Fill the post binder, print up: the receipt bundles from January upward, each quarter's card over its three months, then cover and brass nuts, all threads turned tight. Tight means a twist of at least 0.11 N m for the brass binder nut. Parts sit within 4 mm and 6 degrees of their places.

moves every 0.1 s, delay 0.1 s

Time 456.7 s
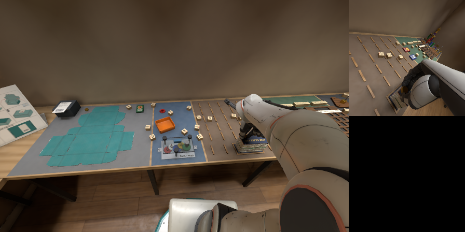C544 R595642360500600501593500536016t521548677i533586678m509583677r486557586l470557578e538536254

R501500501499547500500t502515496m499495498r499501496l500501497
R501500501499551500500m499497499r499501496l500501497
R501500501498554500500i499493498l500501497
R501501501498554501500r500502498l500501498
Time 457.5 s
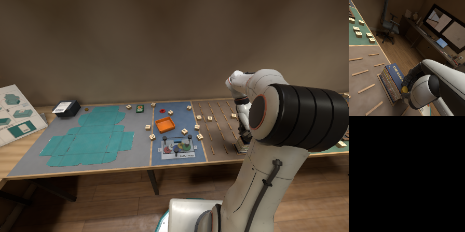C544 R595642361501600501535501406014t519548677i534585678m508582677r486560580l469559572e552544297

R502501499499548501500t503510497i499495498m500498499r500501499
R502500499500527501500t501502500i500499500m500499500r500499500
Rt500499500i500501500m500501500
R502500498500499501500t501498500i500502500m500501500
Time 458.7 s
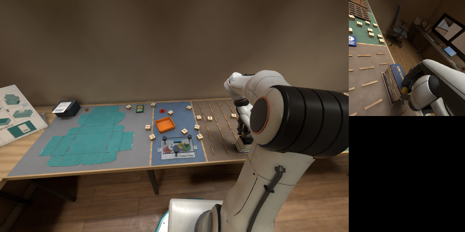C544 R595642361499600499582500443025t519543677i534589678m508588677r486558583l468558574e544538279

R499499498501446500500
R499499498501449500500l501499505
R500499498502452500500r500500503l501500502
R500499499502460499500m500501500r500500503l501500502
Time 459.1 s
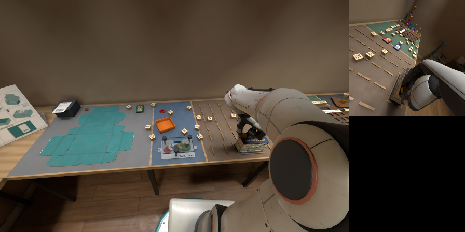C544 R595642361499600498598501520025t521543677i534589678m509589678r486557590l469556581e539535256

R500499499502468499500r500500503
R500499499501473500500t501504500i500497500m500497500r500500502l500499502
R501498499501485500500t501506500i500495500m500495500
Ri500495500m500495500
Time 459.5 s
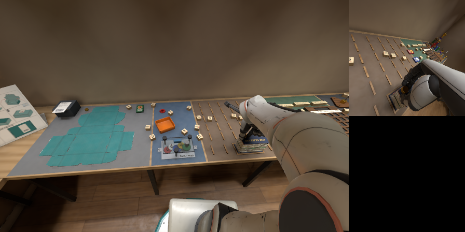C544 R595642360500600499578501563022t521545677i534588678m509588678r486557593l470555584e535536249

R500500500501501500500t500501500i500498500m500494500
R500500500501502500500i499500500m500495500
Rt500503499i499498499m500499499
Rt501510498i499495499m500498498r500500499l501501499
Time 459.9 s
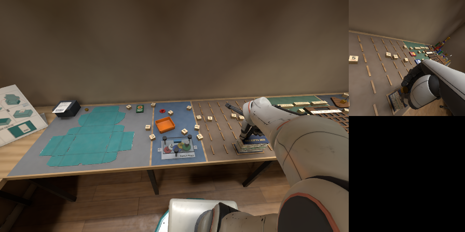C544 R595642360500600500578500562018t521545677i534586678m509583679r486557593l469555584e535536248

Rt501514496i499493498m499496497r500500496l501501496
hold
R500500500500502500500r500500496l501501496
R500500500500513501500r500500496l501501496
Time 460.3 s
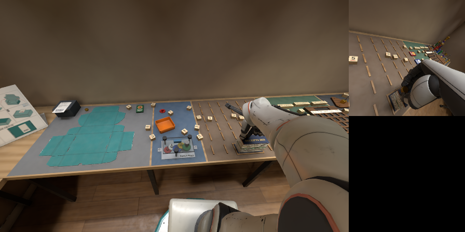C544 R595642360500600500579500561015t521548677i534585678m508583677r486557589l470556580e535536248

R500500500500525501500i499493498r500500496
R500500500500533500500t502514496i499492497m500494498r500501496l500501497
R501500500499541499500t502516495i498491497r499501496l500501497
R501500500499546500500r499501496l500501497
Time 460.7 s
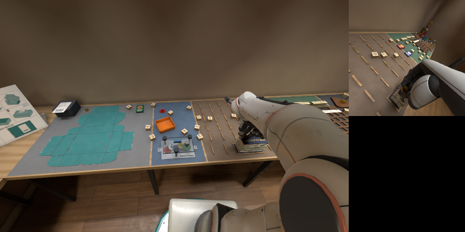C544 R595642360500600501599500517014t520548677i534584678m508582677r486558584l470558576e539535257

R500500501499550500500i498492498r499501496l500501497
R500500501498552500500l500501498
R500500501498553501500
R501500500499554501500t504516495r500502499l500501499
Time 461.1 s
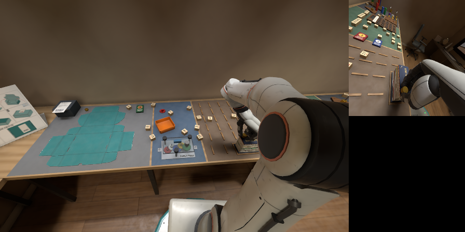C544 R595642361501600501582500442014t520548676i534584678m508583678r486558580l469559573e544538281

R501500500499555501500
R500500500499557501500
R501500501499557502500
R501500501500554502500t503513497i499493498m500495498r500501499
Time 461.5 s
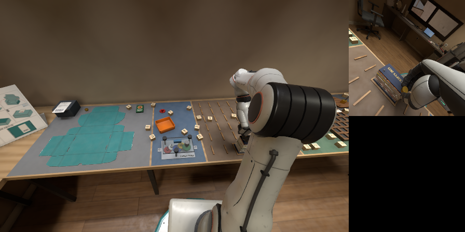C544 R594642361501600500510500400014t520548676i534584678m508583678r486560580l469560572e554546300

R501500500500533501500t501505499i500497499m500498499
Rt500499500i500501500m500501500r500499500
Rt500499500m500501500r500499500
R500499499500496501500t500498500i499502500m500502500
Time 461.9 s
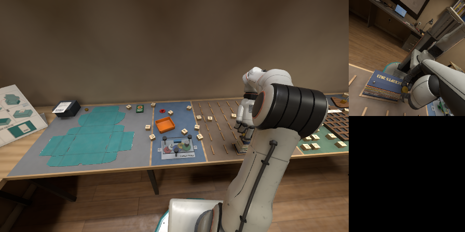C544 R595643361500600500481500402018t520546677i534585679m509584678r486560580l469560572e558549303

R500499498500477501500t501498500i500502500m500502500
R501499498501456500500t501496500i500504500m500504500
R500498498501446500500
R499498498500444500500
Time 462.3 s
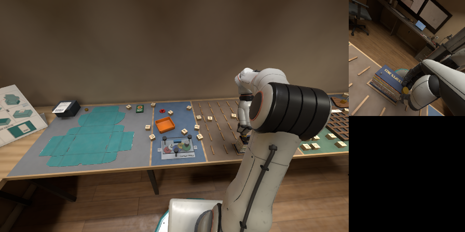C544 R595643361499600500535501406025t520542677i534589679m509588678r486560580l469560572e551544296

R500499499500443499500t500501500m500501500r500500505l500499502
R500499499501443499500m500501500r500499505l501497507
R499498498501446499500t501501500l501498505
R499499498501446499500r500497505
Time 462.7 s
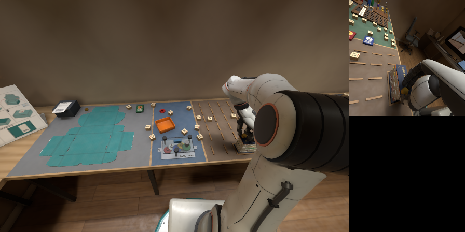C544 R595642361499600499594501465026t521543677i534590679m509589678r486559585l469557577e543537274

R499499499501448500500l500500502
R499499499501449500500t500501500r500499504
R500499499502455499500l500500502
R500499499502465500500r500500502l500500502
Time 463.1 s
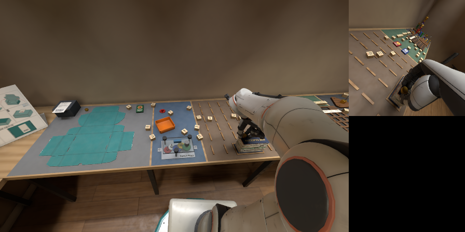C544 R595642361500600499592501539025t521543677i534590679m509589678r486557589l469557579e538536254

R500500499502471500500t500502500i500497500m500499500r500500505l501498505
R501499499502481500500t500506500i500493500m500495500
hold
R500499500501500500500t500506500i500498500m500495500
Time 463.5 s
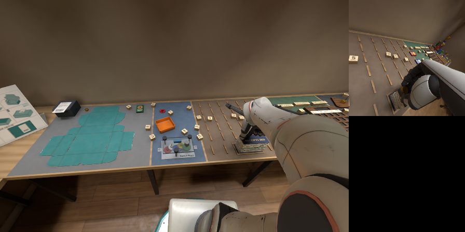C544 R595642360499600500577501563018t521546677i534586679m509586678r486557594l470555584e535536249

Rt500500499i499499499m500495500
R500500500500501500500t500500499m500495500
R500500500500501500500t501507498i499494499m500498499
Rt501514497i499492498m500497498r500501497l500501497
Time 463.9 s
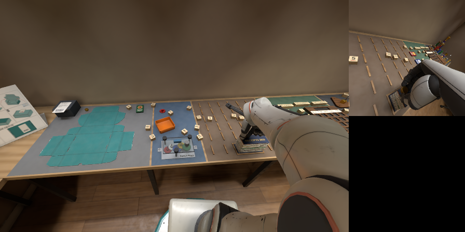C544 R595642361500600500578500562017t521546677i534585679m509582679r486557594l470555584e535536249

Rt502517496i499491498m500496497r500500496l501501496
R500499499500501500500t501515496r500500496
R500500500500509500500t502520494i498489496m500493496r500500496l501501496
R500500500500521500500t502522493i497487496m500491496r499500496
